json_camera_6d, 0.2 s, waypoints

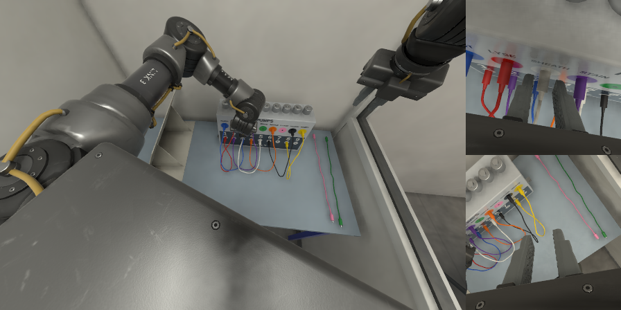R 334 -132 390, 17 24 96, 86 44 -26, 25. L 52 -127 754, 6 -7 100, 99 8 -6, 25. Base. Head 28 58. Camera 1609, 0 -53 -85
{"right": {"position": [0.334, -0.132, 0.390], "rotation": [0.480, -0.868, 0.128, 0.860, 0.438, -0.261], "gripper": 0.025}, "left": {"position": [0.052, -0.127, 0.754], "rotation": [0.077, -0.994, -0.075, 0.995, 0.082, -0.058], "gripper": 0.025}, "base": [0.000, 0.000, 0.000], "head": [0.489, 1.018]}

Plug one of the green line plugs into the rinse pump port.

{"right": {"position": [0.353, -0.109, 0.413], "rotation": [0.618, -0.785, 0.048, 0.746, 0.566, -0.351], "gripper": 0.025}, "left": {"position": [0.038, -0.137, 0.722], "rotation": [0.067, -0.998, -0.020, 0.997, 0.068, -0.045], "gripper": 0.025}, "base": [0.000, 0.000, 0.000], "head": [0.489, 1.015]}
